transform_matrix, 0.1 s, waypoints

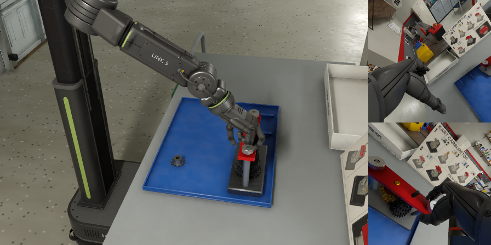R 584 -483 153, 1 -1 -100, 100 -4 1, 38, tips 14 15 104, 20 64 105, 6 68 105, -8 34 56, -18 33 50. L 501 -101 486, 0 0 -100, -100 0 0, 81, tips 13 10 103, 18 -89 104, 3 -90 105, -11 -90 102, -24 -88 86. Base. Camera 642 -1303 797, -20 79 -58, 98 22 -4
right matrix: 0.044 0.999 0.005 0.584 0.999 -0.044 -0.005 -0.483 -0.005 0.005 -1.000 0.153; gripper: 0.038; thumb: 0.014 0.015 0.104; index: 0.020 0.064 0.105; middle: 0.006 0.068 0.105; ring: -0.008 0.034 0.056; little: -0.018 0.033 0.050
left matrix: -0.001 -1.000 -0.003 0.501 -1.000 0.001 0.001 -0.101 -0.001 0.003 -1.000 0.486; gripper: 0.081; thumb: 0.013 0.010 0.103; index: 0.018 -0.089 0.104; middle: 0.003 -0.090 0.105; ring: -0.011 -0.090 0.102; little: -0.024 -0.088 0.086
base: 0.000 0.000 0.000

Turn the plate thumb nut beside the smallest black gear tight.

right matrix: 0.037 0.999 0.003 0.578 0.999 -0.037 -0.004 -0.498 -0.004 0.003 -1.000 0.152; gripper: 0.037; thumb: 0.013 0.014 0.104; index: 0.020 0.064 0.104; middle: 0.005 0.065 0.105; ring: -0.008 0.034 0.055
left matrix: 0.000 -1.000 -0.001 0.501 -1.000 0.000 0.001 -0.101 -0.001 0.001 -1.000 0.486
